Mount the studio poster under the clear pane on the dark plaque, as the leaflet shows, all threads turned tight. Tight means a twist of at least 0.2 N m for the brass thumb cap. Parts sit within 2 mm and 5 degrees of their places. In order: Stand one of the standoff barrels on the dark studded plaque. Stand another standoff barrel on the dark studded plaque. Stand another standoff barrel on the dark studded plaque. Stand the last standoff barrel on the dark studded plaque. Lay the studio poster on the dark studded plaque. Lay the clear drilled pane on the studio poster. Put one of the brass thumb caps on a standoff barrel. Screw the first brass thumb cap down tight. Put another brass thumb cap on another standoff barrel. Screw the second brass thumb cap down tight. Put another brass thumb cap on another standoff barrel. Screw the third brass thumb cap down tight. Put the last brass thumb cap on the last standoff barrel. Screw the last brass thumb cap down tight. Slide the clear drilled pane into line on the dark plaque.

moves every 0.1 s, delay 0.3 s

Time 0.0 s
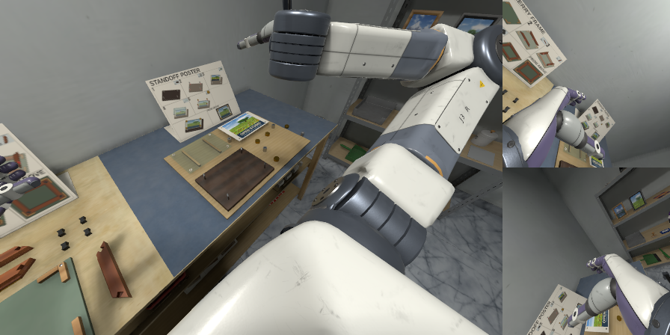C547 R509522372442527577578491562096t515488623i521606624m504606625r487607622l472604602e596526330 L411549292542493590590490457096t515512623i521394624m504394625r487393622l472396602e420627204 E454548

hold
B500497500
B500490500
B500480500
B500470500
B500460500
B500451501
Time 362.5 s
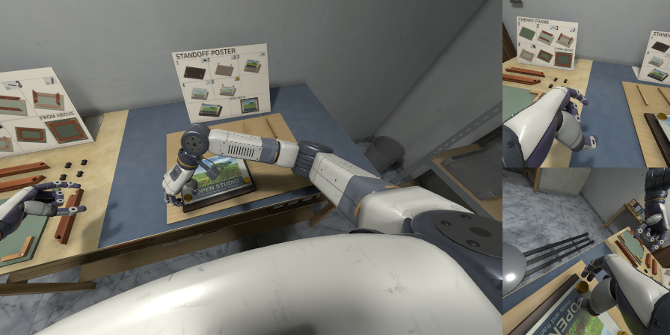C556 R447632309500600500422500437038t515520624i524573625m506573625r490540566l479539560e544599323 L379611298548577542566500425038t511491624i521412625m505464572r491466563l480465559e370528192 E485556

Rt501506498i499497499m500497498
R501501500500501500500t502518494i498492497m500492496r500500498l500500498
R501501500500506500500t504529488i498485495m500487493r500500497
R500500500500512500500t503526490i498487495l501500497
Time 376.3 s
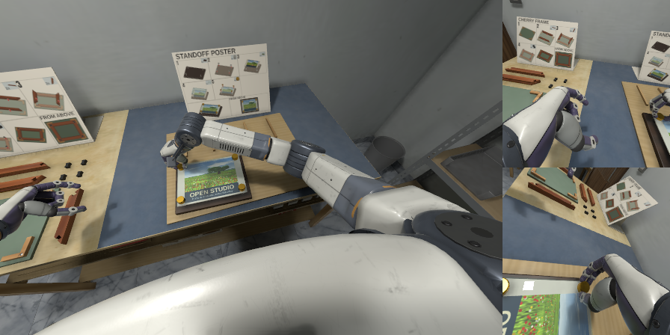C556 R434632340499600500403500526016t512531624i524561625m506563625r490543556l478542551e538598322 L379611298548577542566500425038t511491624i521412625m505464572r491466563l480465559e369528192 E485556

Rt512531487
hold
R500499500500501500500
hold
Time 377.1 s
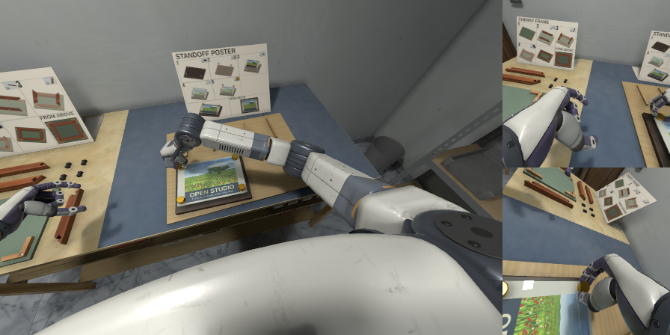C556 R434632340500600500404500529016t514531624i524561625m506563625r490543556l478542551e538598322 L379611298548577542566500425038t511491624i521412625m505464572r491466563l480465559e370528192 E485556

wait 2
R500498500500494500500t506516495i499493498m500492497
R500498500500487500500t499500500i500499500m500499500
R500498500500483500500t500498500i500502500m500502500
R500497500500484500500t499496500i500504500m500504500
R502490500t500491500i500511500m500511500r500499502l500499501
R506482501500499500500t501490500i500511500m500510500r500497503l501498505
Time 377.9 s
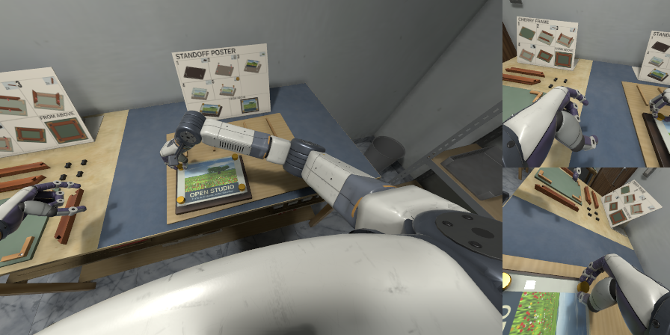C556 R434632340500600500402500518019t514529624i524562625m506563625r490543556l478542551e538597323 L379611298548577542566500425038t511491624i521412625m505464572r491466563l480465559e370528192 E485556

R521482505500510500500t501494500i500507500m500506500r500498506l500499503
R536487509500519500500r500499504l501499506e536501505
R548495512500526500500t500501500r500500503l501499504
R551498512500530500500r500500502
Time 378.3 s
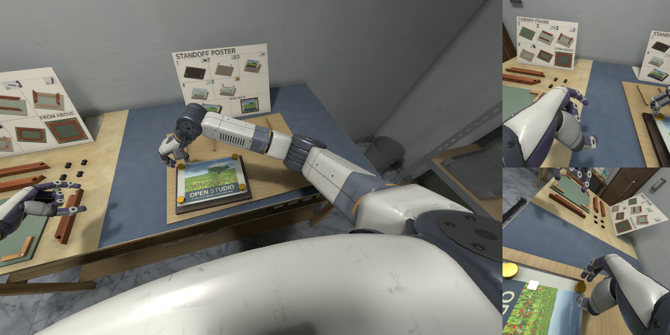C556 R436627340500600500400500508038t514520624i524572625m506574625r490541558l478540554e538595324 L379611298548577542566500425038t511491624i521412625m505464572r491466563l480465559e370528192 E485556

R552500512500533500500r500500502
R551500512500534500500r500500502l500500501
R551501513500532499500r500500502l500500501
R551500513499529499500m501500500r500500502
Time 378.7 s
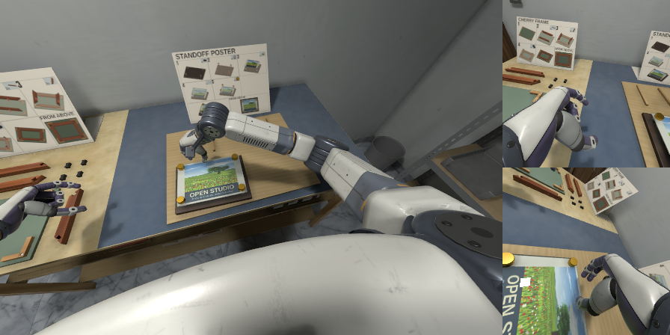C556 R454625344500600500410500543039t515520624i524573625m506574625r490540563l479539558e553597325 L379611298548577542566500425038t511491624i521412625m505464572r491466563l480465559e369528192 E485556

R547500512500521499500r500500502
R539501509500513499500
R527503507500506499500
R516504504
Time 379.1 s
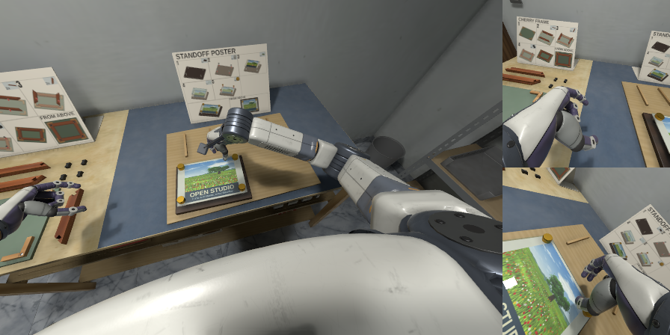C556 R474625349499600500436500577038t515520624i524573625m506574625r490540565l479539559e568601321 L379611298549576542566500425038t511491624i521412625m505464572r491466563l480465559e370528192 E485556

R507504502
R502504501
hold
hold
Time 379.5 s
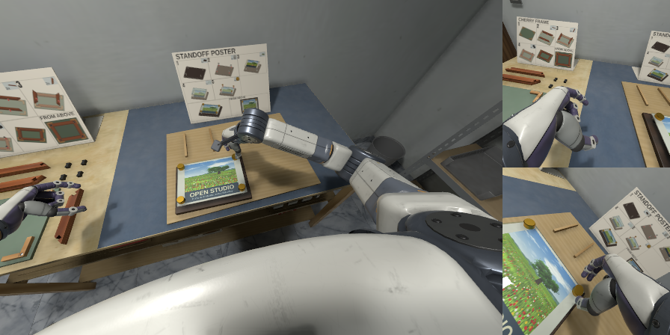C556 R484626352500600500442500581038t515520624i524573625m507574625r490540566l479539559e577601318 L379611298548577542566500425038t511491624i521412625m505464572r491466563l480465559e369528192 E485556

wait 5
R500501500
hold
hold
hold
R501506499
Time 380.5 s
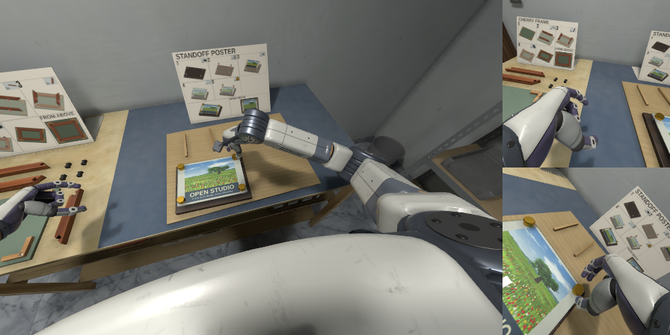C556 R484627352500600500442500581038t515520624i524573625m507574625r490540566l479539559e578601318 L379611298548577542566500425038t511491624i521412625m505464572r491466563l480465559e370528192 E485556

R501512499e504501498
R501513499
R501509501
R500506500
R500504500
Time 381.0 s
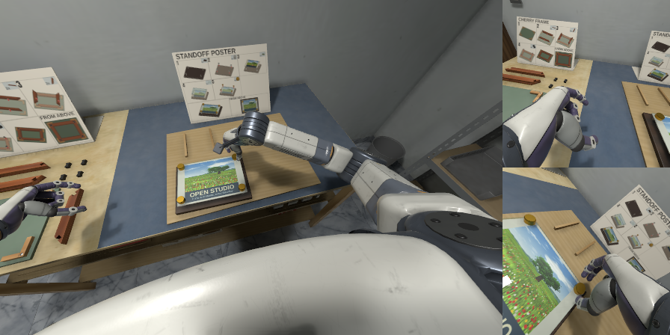C556 R485629352500600500442500581038t515520624i524573625m507574625r490540566l479539559e578602317 L379611298548577542566500425038t511491624i521412625m505464572r491466563l480465559e370528192 E485556

hold
R500501500
hold
hold
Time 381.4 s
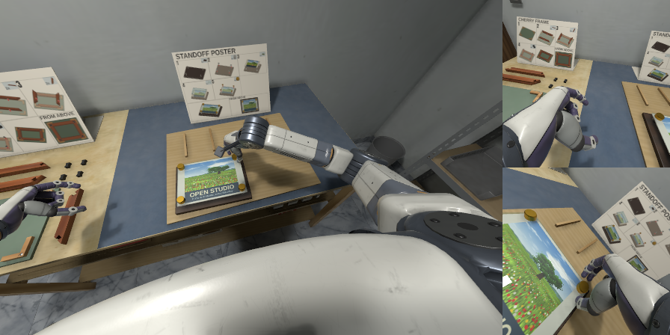C556 R485632352500600500442500581038t515520624i524573625m507574625r490540566l479539559e579602317 L379611298548577542566500425038t511491624i521412625m505464572r491466563l480465559e370528192 E485556

hold
Rt500512500i500489500m500488500
R500500501
Rt500512500i500489500m500487500
Rt501502499i499499500m499498499
Rt502514495i499496498m499494496r500500498l500500498
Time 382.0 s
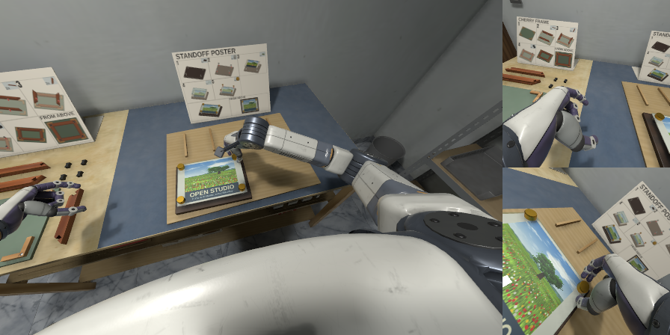C556 R485632352500600500442500581029t514524625i524568625m507568626r490540566l479539559e579602317 L379611298548577542566500425038t511491624i521412625m505464572r491466563l480465559e370528192 E485556

Rt503526490i498490496m499489494r500500497
Rt503530487i498487495m499487493l501500497
Rt503529488r500500497
Rt503529488i498486495m500486494r500500497l501501497
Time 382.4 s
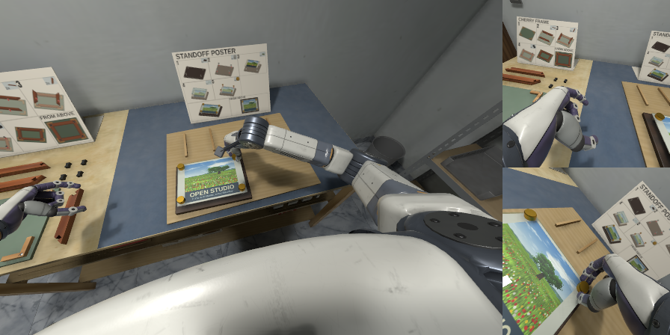C556 R485632352500600500442500581019t515529624i524563625m506563625r490540565l479539559e579602317 L379611298548577542566500425038t511491624i521412625m505464572r491466563l480465559e370528192 E485556

hold
Rt502529488r500500497l500500498
Rl500500498
R499499501500504500500r499500497l500500498
